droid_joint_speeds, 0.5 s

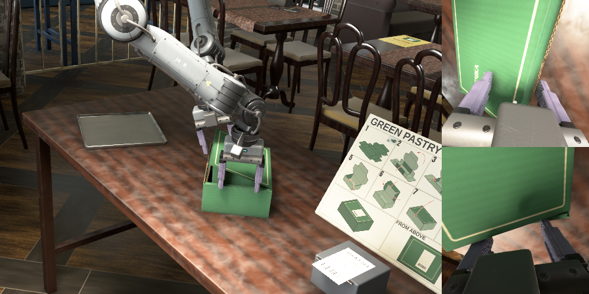R joints 15 3 -23 48 -17 -59 -56, 432 -147 877, 0 1 -100, 100 5 0, 80. L joints 32 12 -94 66 -20 -52 23, 363 20 898, 32 1 -95, -95 -5 -32, 74. Torso joints 767. Base. Camera 460 -1358 1545, -6 90 -43, 99 11 9

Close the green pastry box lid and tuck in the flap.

[0.00, 0.00, 0.00, 0.00, 0.00, 0.00, 0.00, 0.15, 0.04, -0.02, -0.23, 0.00, 0.32, -0.06, -0.03, 0.41, 0.000, 0.000, 0.000, 0.000]
